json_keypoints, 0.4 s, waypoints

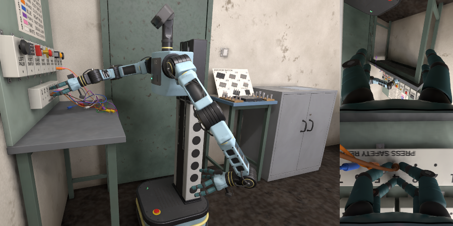R 639 -85 958, 94 -1 -35, 1 100 0, 8, tips 19 -13 129, 19 11 130, -19 6 128, -19 -4 128. L 1 365 575, 64 -67 -39, 68 72 -12, 112, tips 19 66 131, 19 -66 131, -19 -66 131, -19 66 131. Base. Camera 420 1070 1101, -34 -91 -24, -94 34 2
{"right": {"points": [526.1, -84.1, 999.6, 638.5, -99.3, 958.2, 638.8, -71.0, 958.1], "thumb": [18.9, -13.3, 129.3], "index": [18.6, 11.2, 129.6], "middle": [-18.6, 5.9, 128.1], "ring": [-18.6, -4.5, 128.0]}, "left": {"points": [-75.4, 444.9, 621.3, 46.0, 412.7, 566.7, -43.5, 317.4, 582.9], "thumb": [18.6, 66.0, 131.1], "index": [18.6, -66.1, 131.0], "middle": [-18.6, -66.1, 131.0], "ring": [-18.6, 66.1, 131.1]}, "base": [0.0, 0.0, 0.000]}

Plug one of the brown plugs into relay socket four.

{"right": {"points": [530.8, -84.9, 998.9, 643.6, -96.0, 958.2, 643.8, -76.0, 958.3], "thumb": [18.2, 10.0, 117.0], "index": [18.6, -23.0, 106.4], "middle": [-18.6, -23.3, 107.0], "ring": [-18.6, 24.7, 107.0]}, "left": {"points": [-74.3, 445.0, 621.4, 46.9, 412.7, 566.5, -42.6, 317.5, 582.9], "thumb": [18.6, 66.1, 131.0], "ring": [-18.6, 66.1, 131.0]}, "base": [0.2, 0.0, 0.000]}
